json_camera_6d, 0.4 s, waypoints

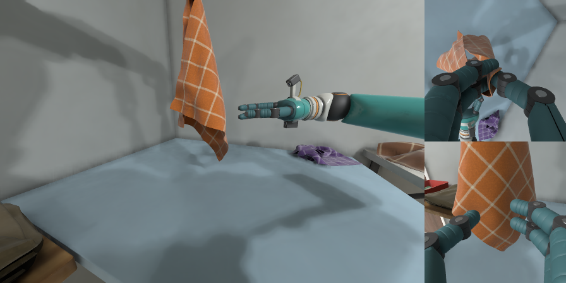R 88 -72 354, -99 8 -7, -9 -26 96, 34, tips 0 -26 146, 12 25 147, -12 25 147. L -44 -302 281, -20 79 58, -8 -60 80, 0, tips 0 -1 144, 12 -4 146, -12 -7 148. Base. Head -5 15. Camera 188, 0 -97 -26
{"right": {"position": [0.088, -0.072, 0.354], "rotation": [-0.060, -0.963, -0.263, -0.092, -0.257, 0.962], "gripper": 0.034, "thumb": [0.000, -0.026, 0.146], "index": [0.012, 0.025, 0.147], "middle": [-0.012, 0.025, 0.147]}, "left": {"position": [-0.044, -0.302, 0.281], "rotation": [-0.977, -0.110, -0.185, -0.083, -0.601, 0.795], "gripper": 0.000, "thumb": [0.000, -0.001, 0.144], "index": [0.012, -0.004, 0.146], "middle": [-0.012, -0.007, 0.148]}, "base": [0.000, 0.000, 0.000], "head": [-0.088, 0.263]}

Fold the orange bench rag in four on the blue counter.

{"right": {"position": [0.088, -0.072, 0.354], "rotation": [-0.060, -0.963, -0.263, -0.092, -0.257, 0.962], "gripper": 0.034, "thumb": [0.000, -0.026, 0.146], "index": [0.012, 0.025, 0.147], "middle": [-0.012, 0.025, 0.147]}, "left": {"position": [-0.044, -0.302, 0.281], "rotation": [-0.976, -0.111, -0.186, -0.083, -0.601, 0.795], "gripper": 0.000, "thumb": [0.000, -0.026, 0.126], "index": [0.012, 0.019, 0.133], "middle": [-0.012, 0.018, 0.133]}, "base": [0.000, 0.000, 0.000], "head": [-0.088, 0.263]}
